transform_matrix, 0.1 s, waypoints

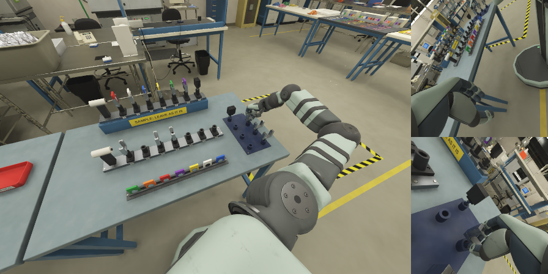R 386 -628 66, -1 -1 -100, 98 -20 0, 13, tips 13 26 104, 18 52 105, 3 52 105, -11 49 102. L 197 481 159, -8 9 -99, -61 79 12, 30, tips 13 -18 104, 17 -60 105, 3 -60 105, -11 -61 103. Base. Head -41 50. Camera 110 -51 602, 48 -42 -77, -66 -75 0
right matrix: 0.205 0.979 -0.006 0.386 0.979 -0.205 -0.008 -0.628 -0.009 -0.004 -1.000 0.066; gripper: 0.013; thumb: 0.013 0.026 0.104; index: 0.018 0.052 0.105; middle: 0.003 0.052 0.105; ring: -0.011 0.049 0.102
left matrix: -0.792 -0.605 -0.082 0.197 -0.611 0.786 0.094 0.481 0.008 0.124 -0.992 0.159; gripper: 0.030; thumb: 0.013 -0.018 0.104; index: 0.017 -0.060 0.105; middle: 0.003 -0.060 0.105; ring: -0.011 -0.061 0.103
base: 0.000 0.000 0.000
head: -0.715 0.880

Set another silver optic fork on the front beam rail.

right matrix: 0.204 0.979 -0.006 0.386 0.979 -0.205 -0.008 -0.628 -0.009 -0.005 -1.000 0.067; gripper: 0.000; thumb: 0.013 0.035 0.101; index: 0.018 0.046 0.103; middle: 0.003 0.051 0.105; ring: -0.011 0.048 0.102
left matrix: -0.797 -0.599 -0.084 0.197 -0.604 0.791 0.091 0.481 0.012 0.123 -0.992 0.159; gripper: 0.029; thumb: 0.012 -0.018 0.104; middle: 0.003 -0.061 0.106; ring: -0.011 -0.061 0.102
